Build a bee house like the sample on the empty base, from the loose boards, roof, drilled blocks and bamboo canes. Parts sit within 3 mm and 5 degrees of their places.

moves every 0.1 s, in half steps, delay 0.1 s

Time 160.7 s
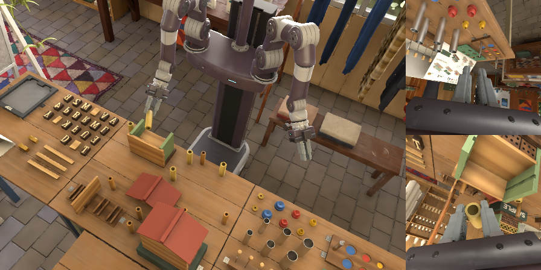C553 R460781493468570436594532489028e486673544 L624769429525564428595500532014e602667495

R585576530496548451500
R565578518499536464500
R542564509499524477500
R523546502498514486500
R513542500499510490500
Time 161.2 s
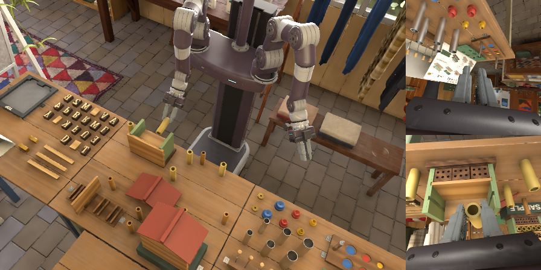C553 R475798497471577444591504459028e493685533 L624769429525564428595500532014e602667495

R509546495499508493500
R506552492500506494500
R504550489
R502530493
R502510499
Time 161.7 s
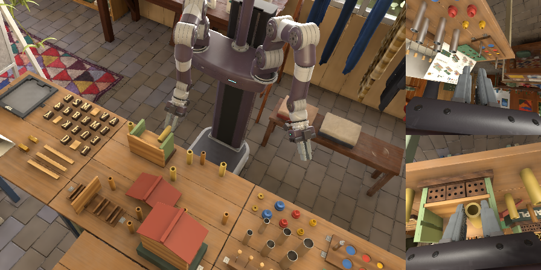C553 R477810494472579445589501455028e494696527 L624769429525564428595500532014e602667496

R500498503
R498498504500502500500
hold
hold
hold
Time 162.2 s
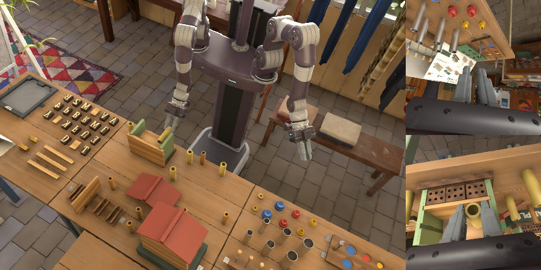C553 R477811494471579446589501454028e494696527 L624769429525564428595500532014e602667496

hold
hold
hold
R498498501
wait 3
R504512486499500498500
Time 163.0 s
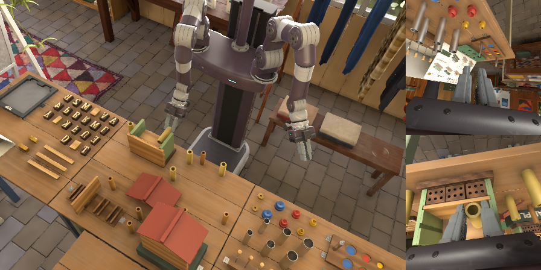C553 R477810494471579446589501454028e494696527 L624769429525564428595500532014e602667495

R508526472499502498500
R508528469
R506518479
R502508490
R500500500499500498510
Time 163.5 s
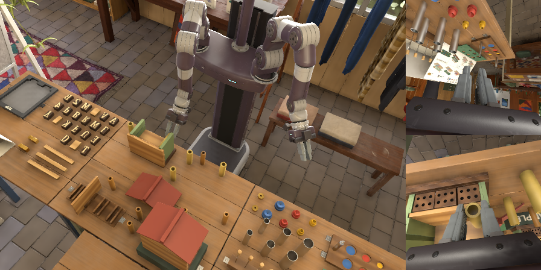C553 R478816487471579446589500454028e496702523 L624769429525564428595500532014e602667496

hold
hold
hold
hold
hold
